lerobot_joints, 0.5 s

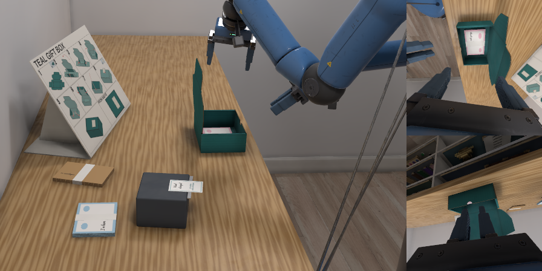R joints -20 -46 130 -23 -41 29, 316 -188 920, 73 0 -68, -3 100 -3, 21. L joints -38 23 105 13 -109 -43, 456 -143 1057, 11 -36 -93, 99 7 9, 94. Torso joints 755. Base. Camera 316 1311 1492, 13 -90 -41, -99 -15 4
{"right_j1.pos": -20.5, "right_j2.pos": -45.9, "right_j3.pos": 130.2, "right_j4.pos": -22.7, "right_j5.pos": -41.4, "right_j6.pos": 29.0, "right_grip.pos": 23, "left_j1.pos": -38.3, "left_j2.pos": 22.8, "left_j3.pos": 104.8, "left_j4.pos": 13.1, "left_j5.pos": -108.7, "left_j6.pos": -42.6, "left_grip.pos": 100, "t1.pos": 755.3, "forward.pos": 0.0, "left.pos": 0.0, "turn_left.pos": 0.0}

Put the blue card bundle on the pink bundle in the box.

{"right_j1.pos": -20.7, "right_j2.pos": -45.9, "right_j3.pos": 130.2, "right_j4.pos": -22.9, "right_j5.pos": -41.5, "right_j6.pos": 29.2, "right_grip.pos": 23, "left_j1.pos": -22.2, "left_j2.pos": 25.2, "left_j3.pos": 103.2, "left_j4.pos": 16.3, "left_j5.pos": -112.2, "left_j6.pos": -58.3, "left_grip.pos": 100, "t1.pos": 755.3, "forward.pos": 0.0, "left.pos": 0.0, "turn_left.pos": 0.0}
